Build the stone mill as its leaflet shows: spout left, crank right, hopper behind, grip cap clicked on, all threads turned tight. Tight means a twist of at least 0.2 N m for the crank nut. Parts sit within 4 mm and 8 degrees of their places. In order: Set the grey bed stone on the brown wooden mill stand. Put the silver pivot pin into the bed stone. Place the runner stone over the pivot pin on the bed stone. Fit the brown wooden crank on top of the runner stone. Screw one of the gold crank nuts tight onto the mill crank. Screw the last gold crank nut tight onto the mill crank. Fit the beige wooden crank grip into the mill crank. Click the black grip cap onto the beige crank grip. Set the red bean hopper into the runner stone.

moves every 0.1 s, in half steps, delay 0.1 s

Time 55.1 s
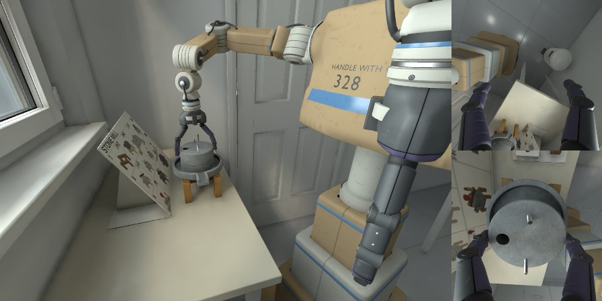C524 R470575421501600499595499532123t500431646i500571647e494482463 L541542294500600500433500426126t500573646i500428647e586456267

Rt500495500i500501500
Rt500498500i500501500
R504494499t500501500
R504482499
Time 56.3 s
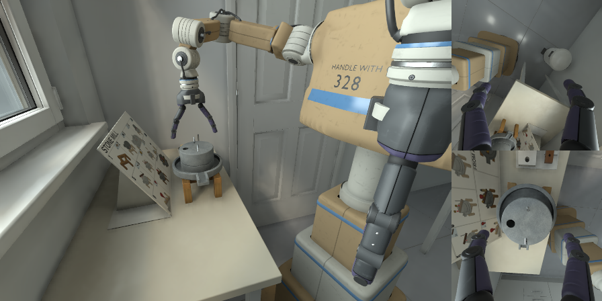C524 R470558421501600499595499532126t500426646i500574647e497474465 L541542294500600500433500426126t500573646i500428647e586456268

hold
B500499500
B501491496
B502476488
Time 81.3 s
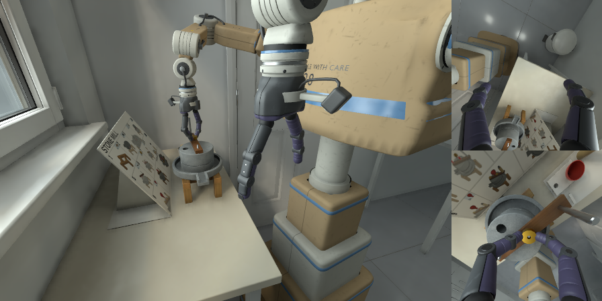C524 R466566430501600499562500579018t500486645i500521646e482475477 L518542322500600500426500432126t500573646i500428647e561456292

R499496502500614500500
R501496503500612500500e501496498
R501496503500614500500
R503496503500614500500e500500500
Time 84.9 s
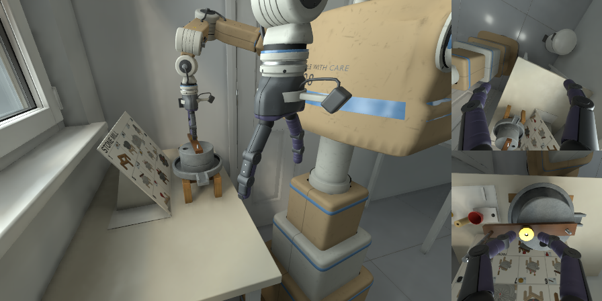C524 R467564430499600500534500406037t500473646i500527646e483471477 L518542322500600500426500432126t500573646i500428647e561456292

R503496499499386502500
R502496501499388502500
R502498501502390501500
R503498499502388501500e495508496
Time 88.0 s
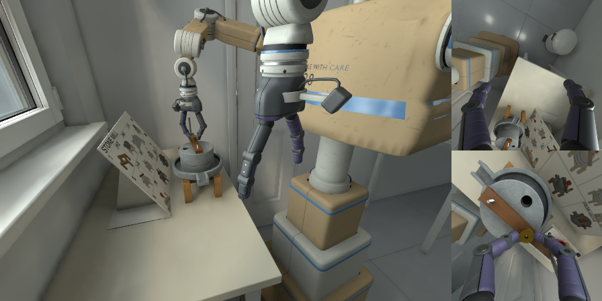C524 R467565431500600501413500549023t500479646i500518646e482471475 L518542322500600500426500432126t500573646i500428647e561456292

Rt500527488i500466481
Rt500528486i500462477
R503496499500514500500
R503496499500538500500
R503496499499568502500
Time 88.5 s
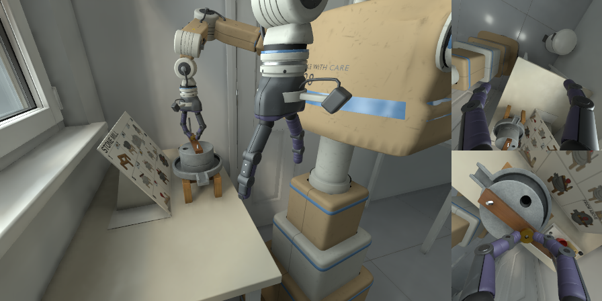C524 R467565431501600501417500555018t500482645i500517645e482471475 L518542322500600500426500432126t500573646i500428647e561456292

R502496501499594502500
R502496501500606500500
R502496501500610500500
R502496501500614500500
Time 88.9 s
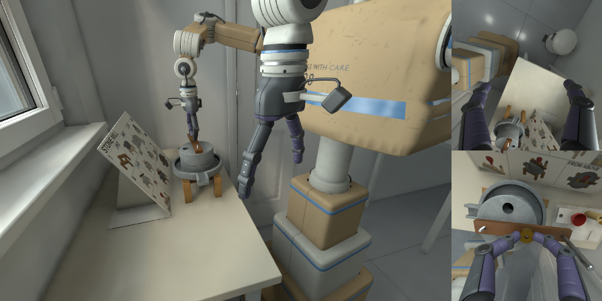C524 R467566431501600500472500596018t500482645i500517645e482473477 L518542322500600500426500432126t500573646i500428647e561456292

R502496501500612500500e498508499
R502496501500614500500
R502496501500612500500
R502496501500614500500e500498500
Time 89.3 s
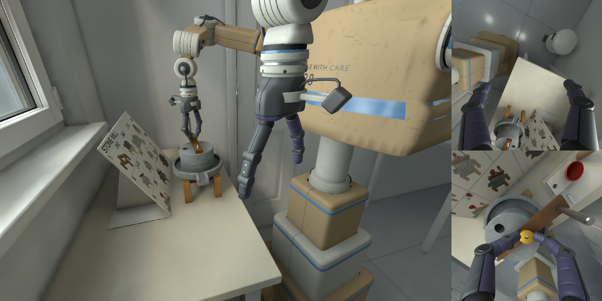C524 R467566431501600499561500579018t500482645i500517645e482476479 L518542322500600500426500432126t500573646i500428647e561456292

R502496501500614500500e501490496
R502496501500614500500
R502496501500612500500
R502496501500614500500e499496496
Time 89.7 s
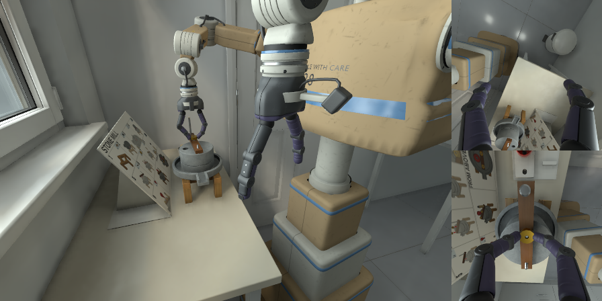C524 R467566431500600499600500507018t500483645i500517645e482477479 L518542322500600500426500432126t500573646i500428647e561456292

R502496501500614500500
R503496499500612500500e498500493
R502496501500612500500
R502496501500614500500e499496491
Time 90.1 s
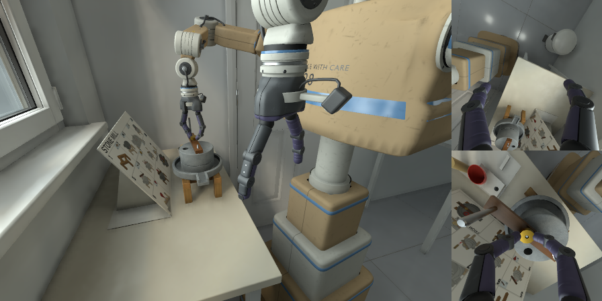C524 R467566431499600499572500430018t500483645i500517646e482476479 L518542322500600500426500432126t500573646i500428647e561456292

R502496501500616500500e500490489
R503496499500614500500
R502496501500616500500
R502496501500614500500e499496491
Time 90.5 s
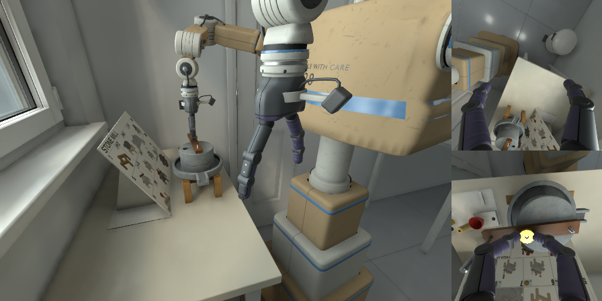C524 R467566431499600500505500400018t500483645i500517645e482475478 L518542322500600500426500432126t500573646i500428647e561455292

R502498501500614500500
R503496499500612500500e498500493
R502496501500614500500
R502498501500604500500
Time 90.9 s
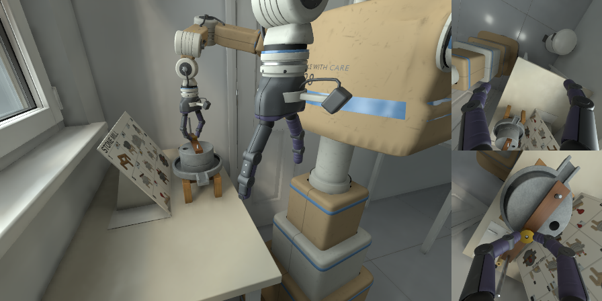C524 R467566431499600501429500430018t500482645i500517645e481476478 L518542322500600500426500432126t500573646i500428647e561456292

R502498501500582500500
R502496501500554500500e499500497
R502496501500524500500
hold
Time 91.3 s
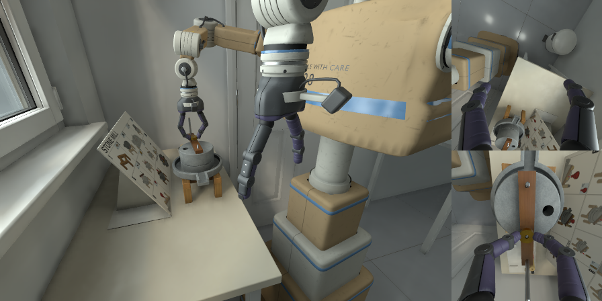C524 R467566431500600501403500475018t500482645i500517645e481477478 L518542322500600500426500432126t500573646i500428647e561456292

hold
R502496501500496500500t500520491i500470485
R502496501500494500500t500507497i500489496
R502498501499492502500t500499500i500501500
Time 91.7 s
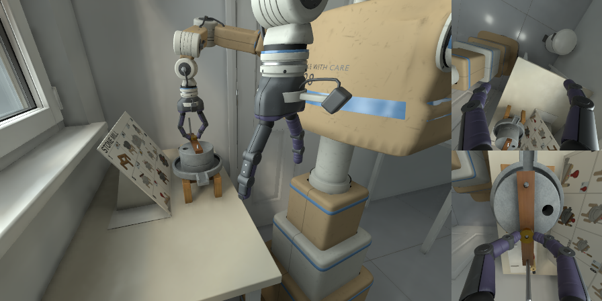C524 R467566431500600501403500474019t500482645i500517646e481477478 L518542322500600500426500432126t500573646i500428647e561456292

R502498501499488502500t500497500i500503500
R502496501500470500500t500496500i500505500
R503494499500446500500t500494500i500508500
R504492499500418500500t500493501i500507501
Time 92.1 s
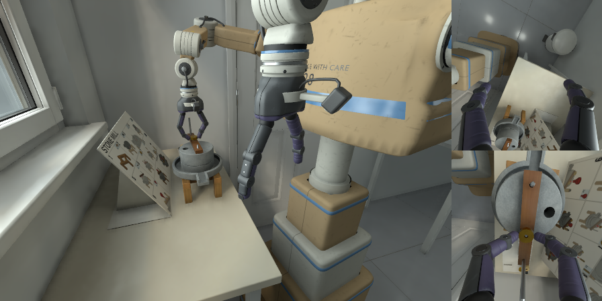C524 R466566431499600500412499453029t500476645i500522646e481476478 L518542322500600500426500432126t500573646i500428647e561456292

R504490499502398501500t500496501i500504501e501486490
R504490499502390501500e503482492
R504492499500390500500e503486492
R503494499500388500500t500501500
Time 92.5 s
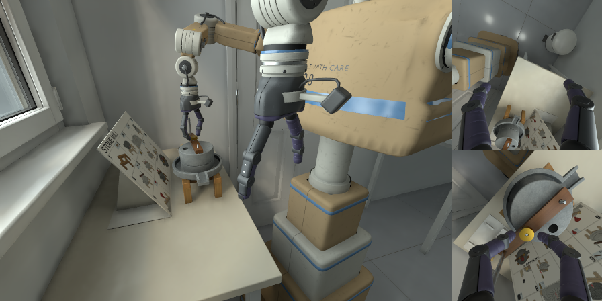C524 R467564431499600500470500404037t500472646i500526647e482473478 L518542322500600500426500432126t500573646i500428647e561456292

R503494499500388500500
R504496499500386500500
R504496499500388500500e503488492
R503496499502390501500
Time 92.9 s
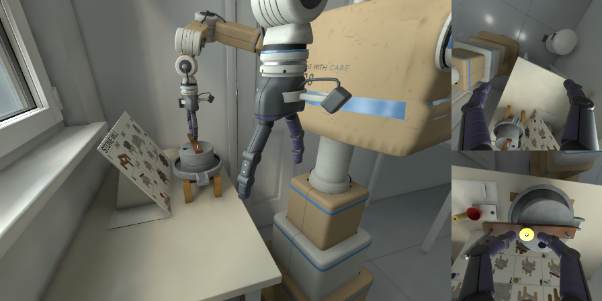C524 R467564431499600499551500414036t500473646i500526647e483471478 L518542322500600500426500432126t500573646i500428647e561456292

R503496499501388503500
R503496499500390500500
R502496501500388500500
R502498501500388500500
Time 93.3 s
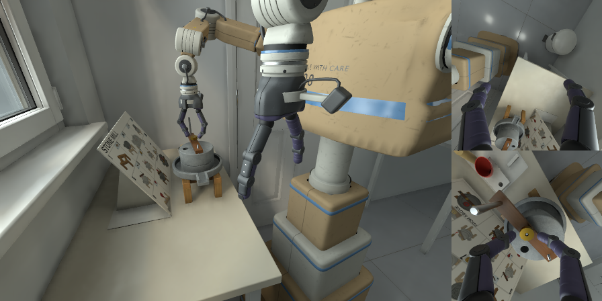C524 R467564431500600499598500480036t500473646i500526647e483470477 L518542322500600500426500432126t500573646i500428647e561456292

R504498499500388500500
R504496499499388502500e496508499
R503496499499390502500
R502498501500388500500
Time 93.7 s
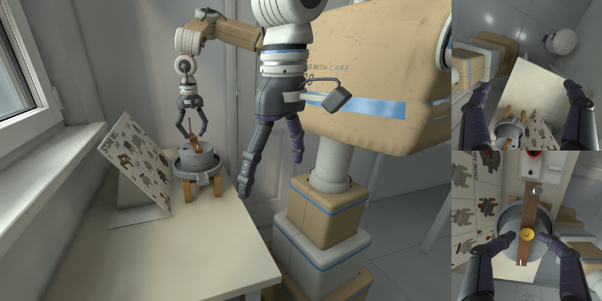C524 R467564431500600499581500558036t500473646i500526647e483470477 L518542322500600500426500432126t500573646i500428647e561455292

R503496499500388500500
R503496499499388502500e498502493
R504498499499386502500
R504500501500388500500
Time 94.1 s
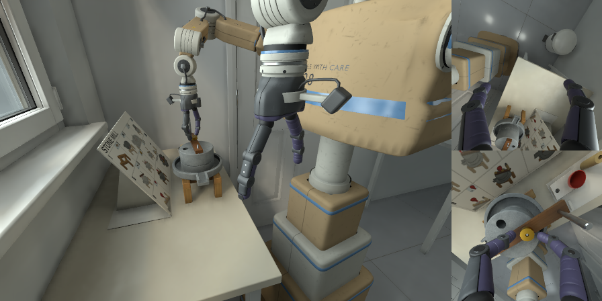C524 R467564431501600499512500599036t500473646i500526647e483470477 L518542322500600500426500432126t500573646i500428647e561456292

R503500499502386501500e495506490
R503502499501386503500
R503504499499392502500
R504502499500410500500
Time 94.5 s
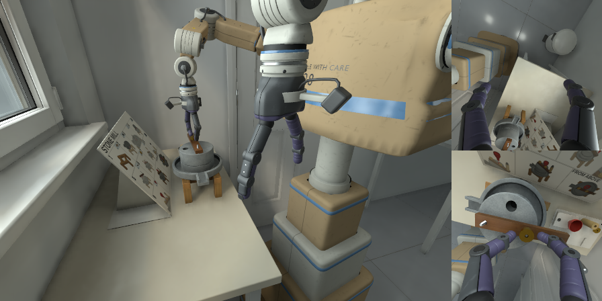C524 R467565431500600501434500575036t500473646i500526647e483470476 L518542322500600500426500432126t500573646i500428647e561456292

R504500499500434500500
R502498501500462500500
hold
hold
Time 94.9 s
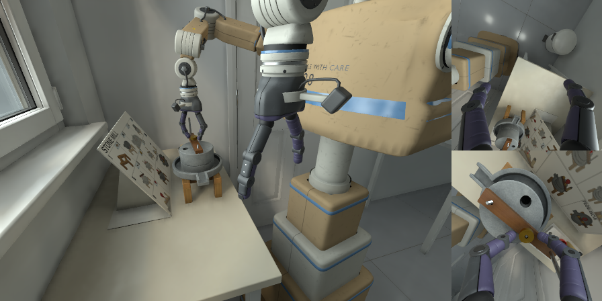C524 R467565431500600501414500551036t500473646i500526647e483470475 L518542322500600500426500432126t500573646i500428647e561456292

hold
Rt500505500i500495500
R504498499
Rt500505500i500495500
Rt500505500i500495500
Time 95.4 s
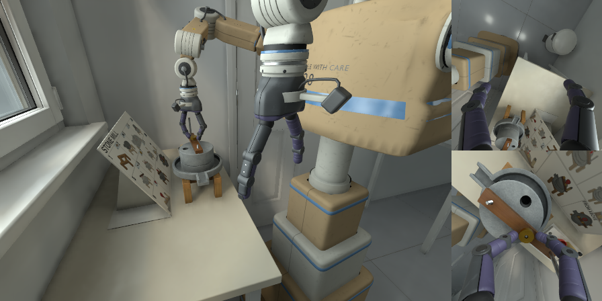C524 R467566431500600501414500551028t500477646i500522647e483470475 L518542322500600500426500432126t500573646i500428647e561456292

Rt500505500i500495500
Rt500505500i500495500
Rt500502499i500499499
R503496499t500512495i500483493
Rt500522489i500469484
Rt500529485i500460476
R503496499500514500500i500461477
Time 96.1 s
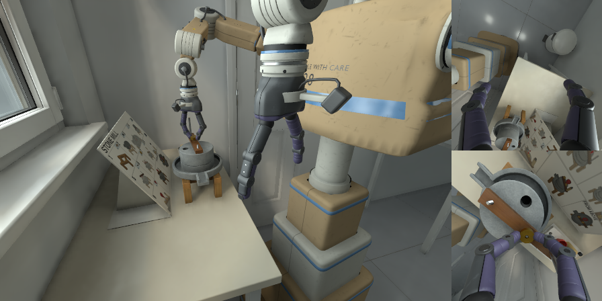C524 R467566431500600501414500551019t500482646i500518646e483470475 L518542322500600500426500432126t500573646i500428647e561456292

R503496499500538500500
R503496499500566500500
R504496501500594500500
R504496501500608500500
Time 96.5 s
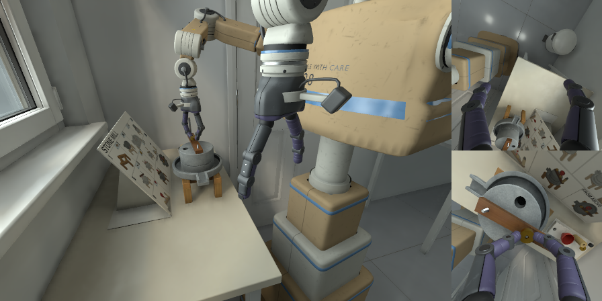C524 R467566430501600501431500572018t500483645i500517646e482471476 L518542322500600500426500432126t500573646i500428647e561456292

R504496501500612500500
R504496499500612500500
R504496499500612500500
R504496499500614500500e498506499
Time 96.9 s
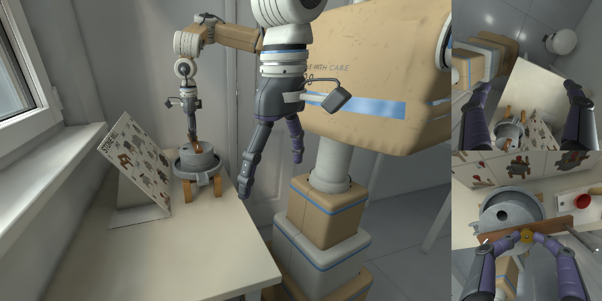C524 R467566431501600500505500600018t500483645i500517646e482474478 L518542322500600500426500432126t500573646i500428647e561456292

R504496499500614500500
R504496499500612500500
R504496499500614500500e499504497
R504496499500614500500e500492494
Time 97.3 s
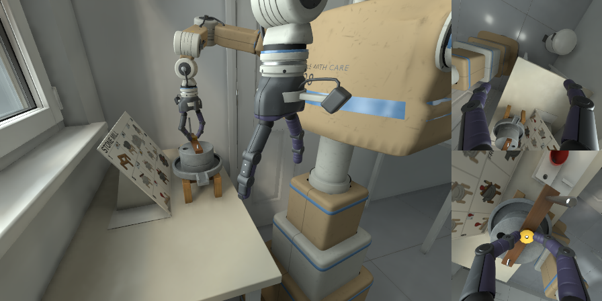C524 R467566431500600499578501563018t500483645i500517646e482476479 L518542322500600500426500432126t500573646i500428647e561456292

R504496499500612500500
R504496499500612500500
R504496499500612500500e498502493
R504496499500612500500e501490492
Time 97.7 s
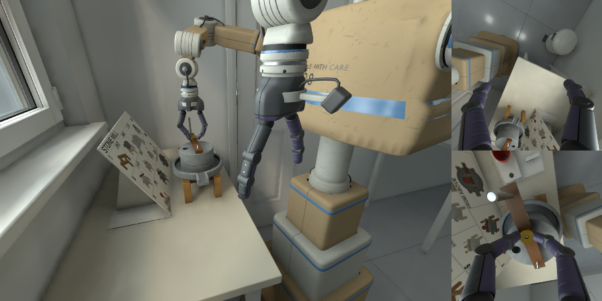C524 R467566431499600499599501484018t500482646i500517646e482476479 L518542322500600500426500432126t500573646i500428647e561455292

R504496499500612500500
R503496499498616499500
R503496499498616499500e498500493
R503496499500614500500e500488489
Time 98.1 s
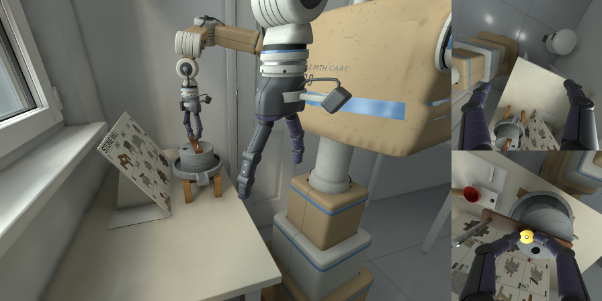C524 R467566431499600499554500416018t500483645i500517646e482476479 L518542322500600500426500432126t500573646i500428647e561456292

R503496499500614500500
R503496499500612500500
R503496499498614499500e498500493
R503496499498614499500e500492489
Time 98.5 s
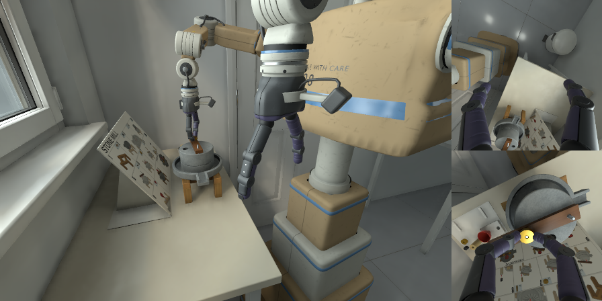C524 R467566431499600500474500403018t500483645i500517646e481476478 L518542322500600500426500432126t500573646i500428647e561456292

R503496499500614500500
R503496499500600500500
R503496499500584500500e498504495
R503496499500554500500
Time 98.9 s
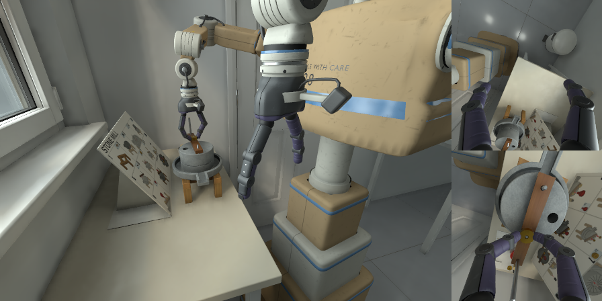C524 R467566431500600501412500453018t500483645i500517646e481476477 L518542322500600500426500432126t500573646i500428647e561456292

R503496499499524502500
hold
R503496499500500500500
hold
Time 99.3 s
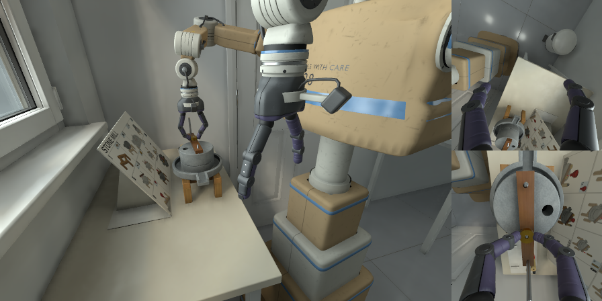C524 R467566431499600501403499475018t500483645i500517646e481476477 L518542322500600500426500432126t500573646i500428647e561456292

hold
R503496499500498500500t500515494i500479491
R503496499500494500500t500501500i500499500
R503496499500492500500t500498500i500502500
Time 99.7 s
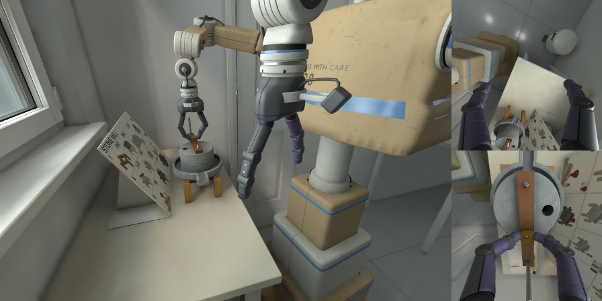C524 R467566431500600501403500475018t500482645i500517646e481476477 L518542322500600500426500432126t500573646i500428647e561456292

R503496499500488500500t500496500i500504500
R504496499500470500500t500493500i500507500
R504494499499448502500t500492500i500507500
R504492501499420502500t500495500
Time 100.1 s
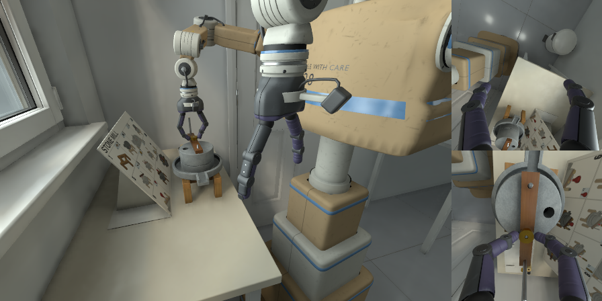C524 R467566430500600501407500463027t500477646i500521646e481476477 L518542322500600500426500432126t500573646i500428647e561456292

R504492501502400501500e502486494
R504492499502392501500e503482492
R503490499500390500500e503486492
R503492499500388500500e502488494
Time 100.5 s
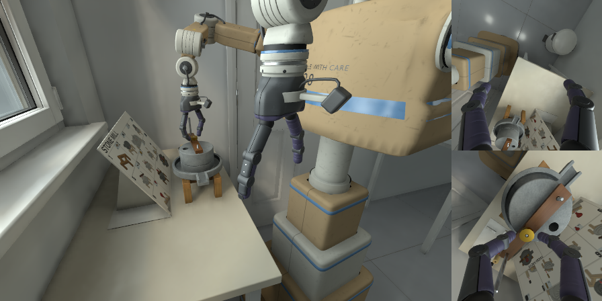C524 R467565430499600500461500408038t500472646i500527646e482473478 L518542322500600500426500432126t500573646i500428647e561456292

R504496499500388500500e502490494
R504496501502388501500
R503496499502386501500
R503496499500388500500
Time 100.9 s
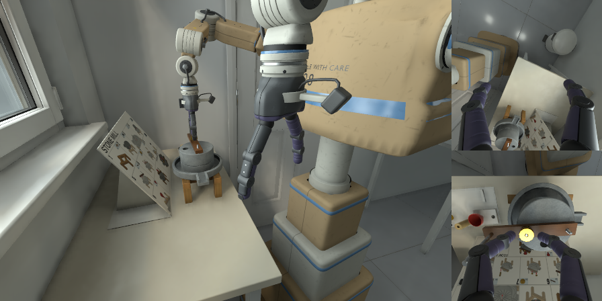C524 R467564431499600500541500409038t500472646i500527646e483471477 L518542322500600500426500432126t500573646i500428647e561456292

R503496499500388500500
R504496501499386502500
R504498501499386502500
R503498499500388500500
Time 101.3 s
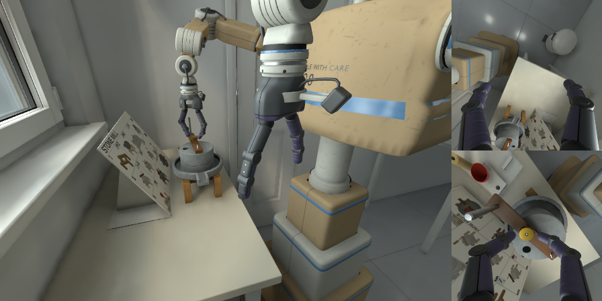C524 R467564430499600499592500460038t500472646i500527646e483470477 L518542322500600500426500432126t500573646i500428647e561456292

R503496499502388501500e496508494
R503496499502388501500
R503498499500390500500
R503496499499390502500
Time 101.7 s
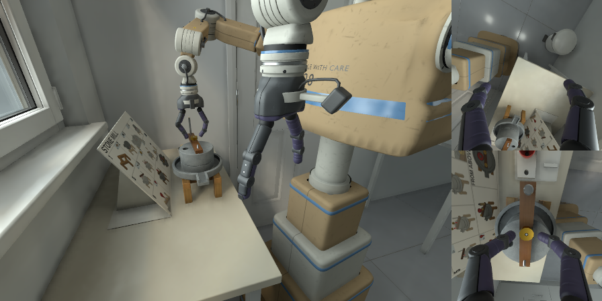C524 R467564431500600499591500541038t500472646i500527646e483470477 L518542322500600500426500432126t500573646i500428647e561456292

R504496501499388502500e498504495
R504496501500386500500
R503498499500388500500
R503500499499390502500e498504495
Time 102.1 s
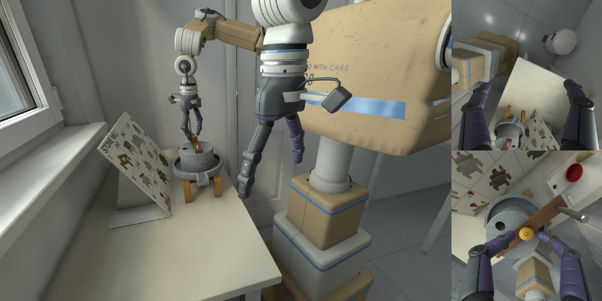C524 R467564431501600500531500595038t500472646i500527646e483470477 L518542322500600500426500432126t500573646i500428647e561456292

R503502499499388502500
R503502499500388500500
R503502499502390501500
R504502499500408500500
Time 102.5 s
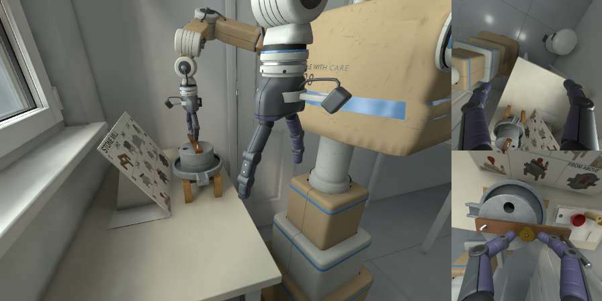C524 R467565430501600500451500587038t500472646i500527646e483470476 L518542322500600500426500432126t500573646i500428647e561456292

R504500501500432500500
R502498501500462500500
hold
hold
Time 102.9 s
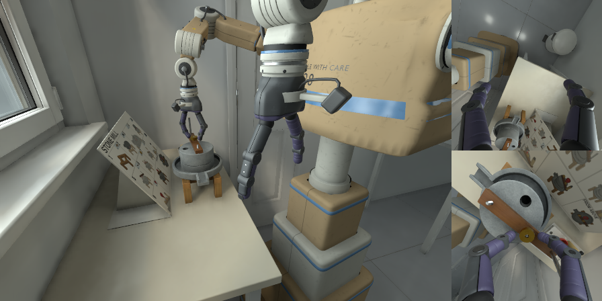C524 R467566431500600501414500551038t500472646i500527646e483469475 L518542322500600500426500432126t500573646i500428647e561456292

hold
Rt500505500i500496500
R504498499
Rt500505500i500496500
Rt500505500i500496500
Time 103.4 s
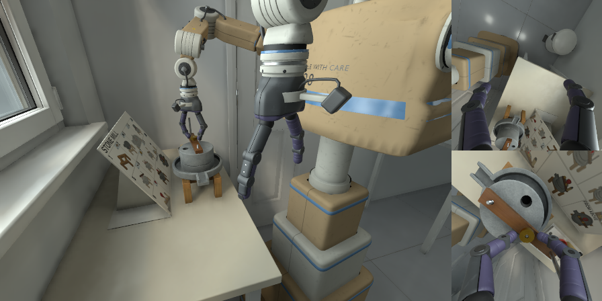C524 R467566431501600501414500551032t500476646i500524646e483469475 L518542322500600500426500432126t500573646i500428647e561456292

Rt500505500i500496500
Rt500505500i500496500
Rt500505500i500496500
Rt500505498i500493498
Rt500515494i500478491
Rt500525487i500464481
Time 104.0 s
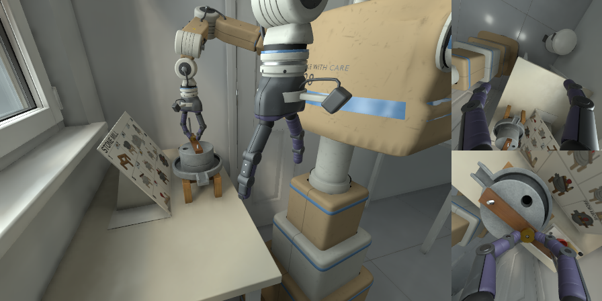C524 R467566430501600501414500551021t500482646i500520647e483469475 L518542322500600500426500432126t500573646i500428647e561456292

R502498501499514502500t500527485i500461477
R503496499499538502500t500528485
R503496499500568500500i500462478
R502496501500592500500
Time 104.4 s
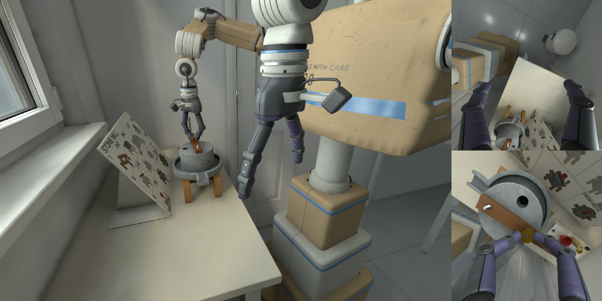C524 R467566430500600500425500566018t500484645i500518646e483470475 L518542322500600500426500432126t500573646i500428647e561456292

R502496501500608500500
R502496501500614500500
R502496501500614500500e497508501
R502496501500612500500
